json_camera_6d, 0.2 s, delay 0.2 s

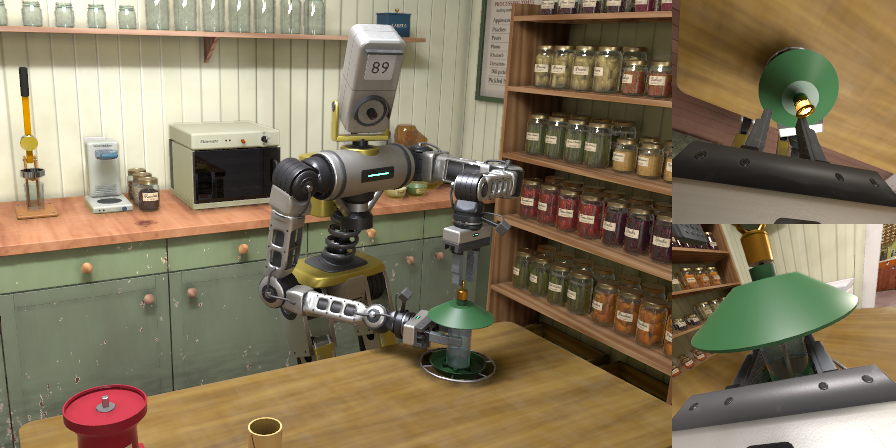R 284 255 1543, 88 13 -47, -48 21 -85, 53. L 289 122 1540, -2 97 25, -77 14 -62, 35. Base. Camera 717, 2 -97 -26
{"right": {"position": [0.284, 0.255, 1.543], "rotation": [0.011, -0.969, -0.248, -0.483, 0.212, -0.849], "gripper": 0.053}, "left": {"position": [0.289, 0.122, 1.540], "rotation": [0.636, 0.211, -0.742, -0.771, 0.143, -0.620], "gripper": 0.035}, "base": [0.000, 0.000, 0.000]}

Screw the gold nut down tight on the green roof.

{"right": {"position": [0.283, 0.264, 1.545], "rotation": [0.020, -0.967, -0.254, -0.486, 0.213, -0.848], "gripper": 0.047}, "left": {"position": [0.316, 0.130, 1.518], "rotation": [0.515, 0.233, -0.825, -0.857, 0.117, -0.502], "gripper": 0.035}, "base": [0.000, 0.000, 0.000]}
